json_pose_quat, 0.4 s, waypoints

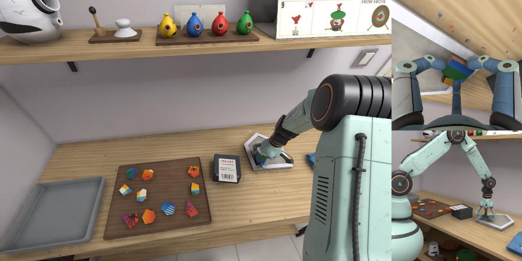R 476 -191 37, 9 8 -99, -2 100 8, 43, tips 0 -30 132, 26 14 133, -25 14 133. Base. Head -8 45. Camera 54 199 717, 70 -10 -71, -14 -99 0
{"arm": {"position": [0.476, -0.191, 0.037], "rotation": [0.048, -0.007, 0.998, 0.039], "gripper": 0.043, "thumb": [0.000, -0.030, 0.132], "index": [0.026, 0.014, 0.133], "middle": [-0.025, 0.014, 0.133]}, "base": [0.000, 0.000, 0.000], "head": [-0.139, 0.786]}

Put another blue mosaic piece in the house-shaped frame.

{"arm": {"position": [0.476, -0.191, 0.029], "rotation": [0.048, -0.007, 0.998, 0.038], "gripper": 0.029, "thumb": [0.000, -0.028, 0.131], "index": [0.022, 0.013, 0.131], "middle": [-0.021, 0.012, 0.131]}}
